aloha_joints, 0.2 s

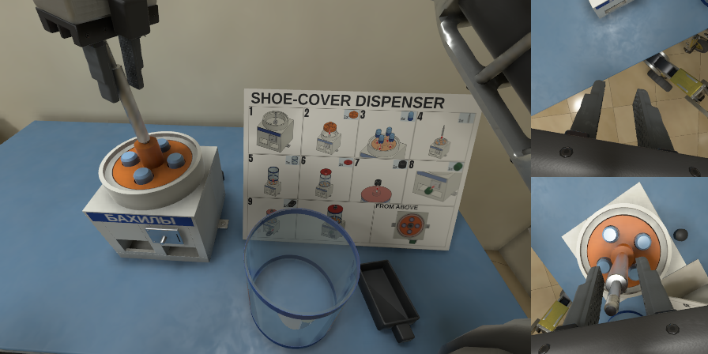R joints 119 8 -96 72 -67 83 17, 488 42 317, 17 18 -97, 73 -69 0, 34. L joints 132 61 -97 117 -57 98 -4, 340 217 332, 8 -15 -98, -89 -46 0, 30. Torso joints 300. Base. Head -20 44. Camera 117 -28 457, 67 -25 -70, -34 -94 0
[2.309, 1.071, -1.688, 2.036, -0.994, 1.704, -0.063, 0.27, 2.069, 0.138, -1.676, 1.252, -1.166, 1.455, 0.305, 0.31, 0.300, 0.000, 0.000, 0.000, -0.350, 0.769]

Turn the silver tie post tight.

[2.309, 1.071, -1.688, 2.036, -0.994, 1.704, -0.063, 0.27, 2.070, 0.083, -1.680, 1.159, -1.136, 1.533, 0.268, 0.31, 0.300, 0.000, 0.000, 0.000, -0.350, 0.769]
